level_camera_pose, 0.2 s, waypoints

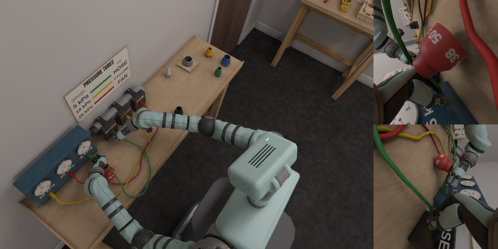R -240 1163 601, -52 76 38, -59 0 -81, 0, tips 15 33 104, 14 48 105, 6 38 53. L -331 1165 469, -69 56 47, -56 2 -83, 0, tips 13 -30 104, 15 -45 105, 6 -37 53. Base. Camera 1214, 8 86 50, 100 -9 0
R440791400448576538441500419000t500500500i500500500m500500500 L417791367431556547444502417000t500500500i500500500m500500500 B500500500

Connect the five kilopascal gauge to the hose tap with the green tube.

R440792400449576539440500420000t500521490i503481491 L417792367431556546445501417000t501479491i503520489
